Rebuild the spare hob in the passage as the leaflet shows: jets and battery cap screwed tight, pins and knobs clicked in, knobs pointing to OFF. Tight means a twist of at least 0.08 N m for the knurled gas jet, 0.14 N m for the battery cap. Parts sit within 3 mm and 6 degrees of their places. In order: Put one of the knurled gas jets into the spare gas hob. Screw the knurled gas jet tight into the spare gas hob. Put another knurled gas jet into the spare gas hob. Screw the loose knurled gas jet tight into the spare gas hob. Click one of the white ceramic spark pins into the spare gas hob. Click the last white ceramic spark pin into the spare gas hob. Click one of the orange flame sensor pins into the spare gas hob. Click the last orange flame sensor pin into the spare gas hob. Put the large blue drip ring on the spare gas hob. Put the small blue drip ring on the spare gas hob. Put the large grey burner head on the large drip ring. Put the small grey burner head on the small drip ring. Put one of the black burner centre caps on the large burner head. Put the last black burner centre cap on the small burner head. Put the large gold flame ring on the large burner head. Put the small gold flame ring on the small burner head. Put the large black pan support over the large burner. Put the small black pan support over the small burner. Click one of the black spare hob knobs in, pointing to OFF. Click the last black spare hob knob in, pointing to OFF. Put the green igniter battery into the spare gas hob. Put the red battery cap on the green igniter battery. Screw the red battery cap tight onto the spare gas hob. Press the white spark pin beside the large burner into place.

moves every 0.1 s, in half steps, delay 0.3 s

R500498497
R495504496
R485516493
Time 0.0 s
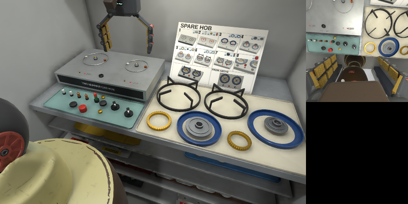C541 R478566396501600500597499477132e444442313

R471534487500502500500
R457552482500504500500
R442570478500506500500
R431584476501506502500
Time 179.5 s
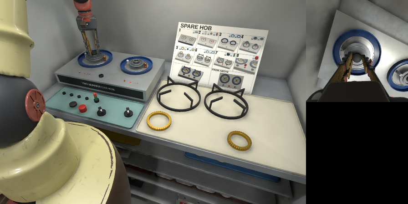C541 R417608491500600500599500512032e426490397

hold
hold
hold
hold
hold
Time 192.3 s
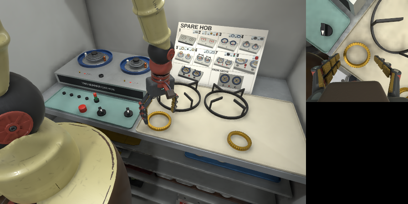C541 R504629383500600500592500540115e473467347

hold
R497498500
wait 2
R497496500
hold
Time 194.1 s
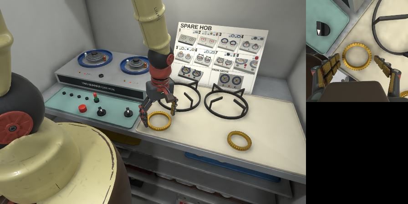C541 R504634383500600500592500540115e475470350

hold
hold
hold
hold
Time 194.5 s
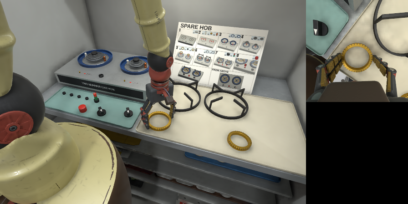C541 R504636383500600499592500540103e476471351

R499490498
R499482498500500500490
R500476500
R497478500
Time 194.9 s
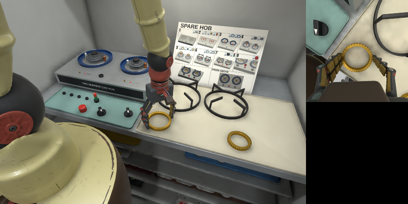C541 R504636383500600499592500540102e476471351

R497486500
hold
hold
hold
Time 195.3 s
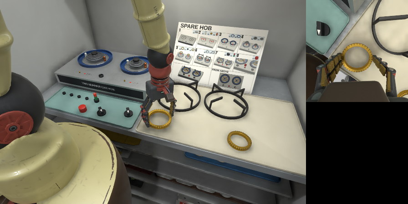C541 R504632383500600499592500540102e474469349

hold
hold
R499480498
R496464501
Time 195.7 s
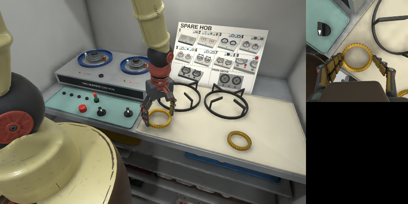C541 R504632383500600499591500540102e474469349

R486446515503500500500
R471436531
R456424552502502499500
R442424567502502499500
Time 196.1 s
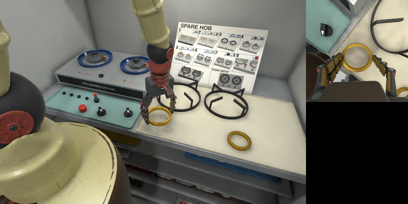C541 R504628383500600500592500540102e472466348

R430444584503504500500
R421466595504504502500
R416482601504502502500
R415482604506502501500
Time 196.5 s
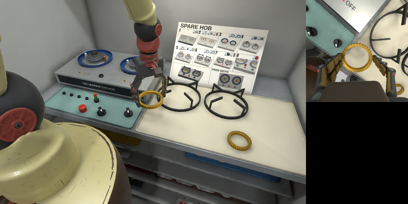C541 R492612398502600502592498538102e459458345

R414482603506504501500
R413480601506504501500
R414482603506502501500
R416482601506502501500
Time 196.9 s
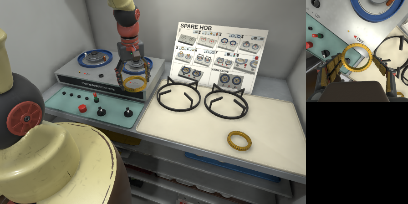C541 R474609419502600503593496536102e451459354

R416482601506504501500
R417480603507504502500
R416482601506502501500
R416482601507502500500
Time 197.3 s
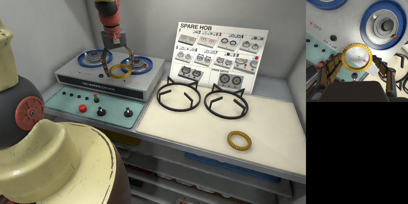C541 R459606438503600506594495534102e445462361

R416482601507504500500
R417482603506504501500
R419486599506504501500
R424492593506502501500
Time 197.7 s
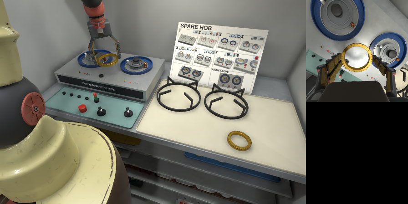C541 R440603460504600509595493531102e437467371

R436498579506502501500
R450504561506502501500
R466506542
R479502525
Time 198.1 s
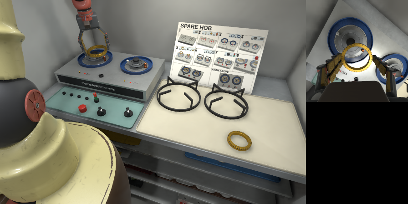C541 R424601481505599511596492528102e429475383

R491498511
hold
hold
hold
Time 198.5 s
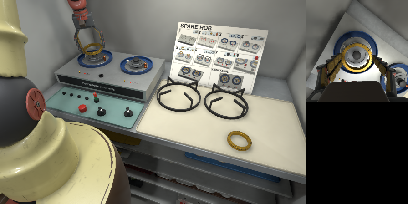C541 R417603490505599513596492527102e425482389

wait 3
R502494496
R504492495
hold
hold
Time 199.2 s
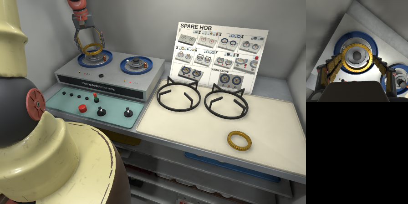C541 R417603490505599513596492527102e425482389

hold
R502496499
hold
hold
hold
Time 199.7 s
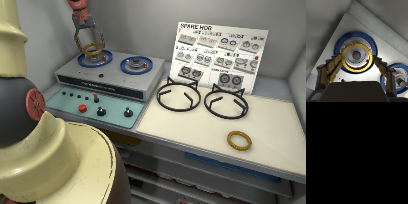C541 R417603489505599513596492527102e425482389

R501506494
R500518493
R500524493
R500520497
R502514499
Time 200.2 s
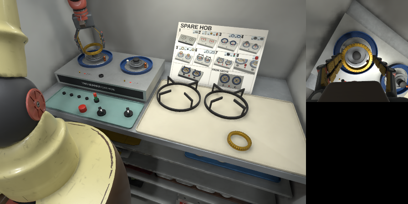C541 R417604489505599513596492527102e425483390

R503508498
R503502498
R503498500
hold
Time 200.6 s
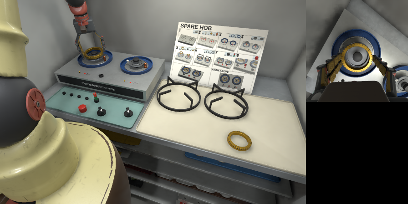C541 R417609489505599513596492527102e425485391

R503496500
R503498500494500502500
R503500500489500505500
R501500502488500507500
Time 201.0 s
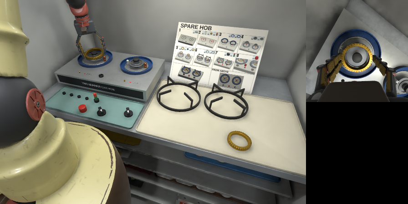C541 R417610490505599513596492527102e425485392

R502502499488500504500
R500500497490500503500
R500500497491500504500
hold
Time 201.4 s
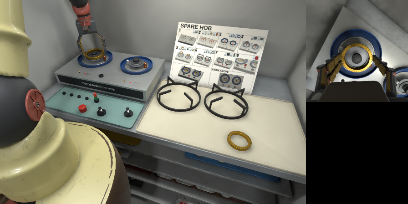C541 R417611490502600506596496528102e426489395

R503496498
R502496496
hold
hold
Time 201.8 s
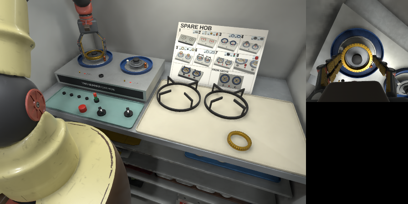C541 R417612490500600500596501528102e426492398

hold
R502496496500500500513
hold
R500494497
hold
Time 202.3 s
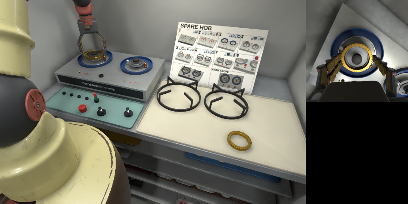C541 R417612490500600500596500528102e426492398

hold
hold
hold
hold
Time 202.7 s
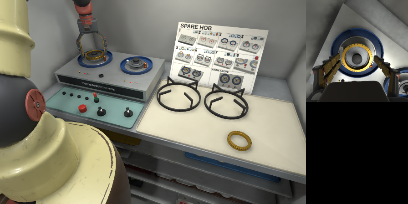C541 R417612490500600500596500528116e426492398

R503482498
R504466495
R512444489
R525434477500502500480
R556448451500504500500
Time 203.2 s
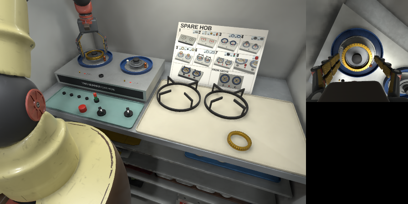C541 R417610490500600500596500528115e426492398

R584476426500506500500
R602492413498506501500
R605494413497506500500
R604496412499506498500
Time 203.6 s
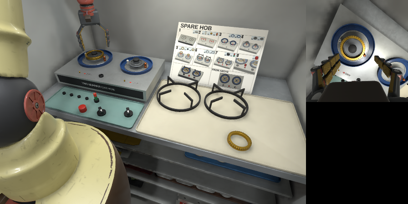C541 R428600481500600501597500525115e432479388

R603498410499506498500
R604496409499506498500
R605498410499506498500
R607498412499506498500
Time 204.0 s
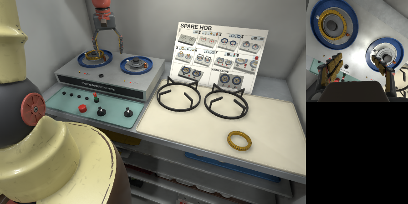C541 R450600463499600501598501521095e442470376

R605500410497506500500
R604504412499506498500
R604510412499506498500
R604512412499506498500
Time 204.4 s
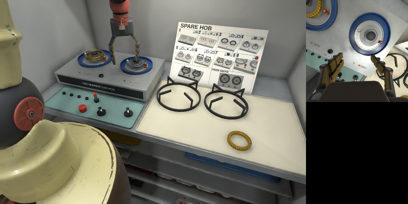C541 R472600444499600501599501517095e451464366

R607514412499506498500
R605516410499506498500
R605516413499506498500
R603514414499506498500
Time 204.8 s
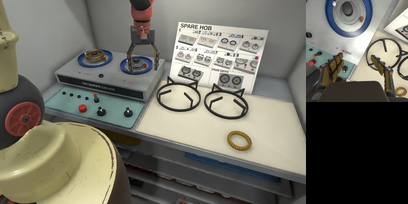C541 R491602428499600501599501513095e458462359

R602516413498506497500
R604516412498506497500
R604516412499506498500
R605516413499506498500
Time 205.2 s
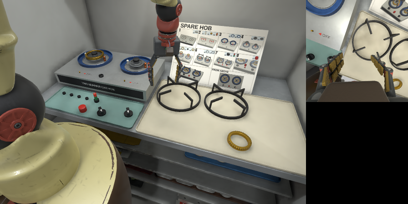C541 R516607407499600501600501509095e471462350

R603516414500506497500
R602516413499506496500
R602516413498506497500
R602522416498506497500
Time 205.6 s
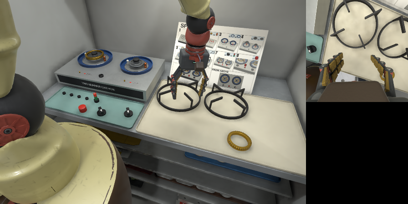C541 R535610391498600501600502505095e480464345

R600530417499506498500
R594540421499506498500
R586546427499506498500
R572544440499504496500
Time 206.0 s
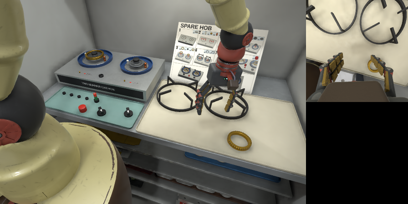C541 R560616371499600501600501500095e496471337

R558534450499504496500
R538522467
R525512479
R511504492
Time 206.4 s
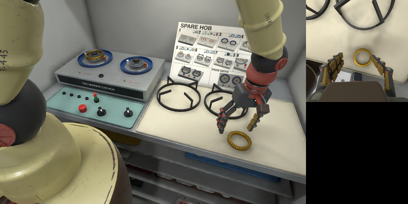C541 R574625359499600501600501497095e506478333

R503498498
hold
hold
hold
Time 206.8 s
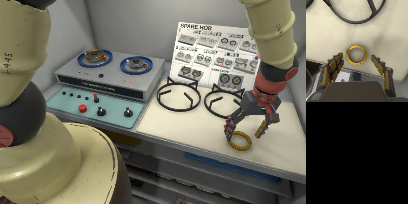C541 R579627355500600500600500496095e511482331

hold
R494498499
hold
hold
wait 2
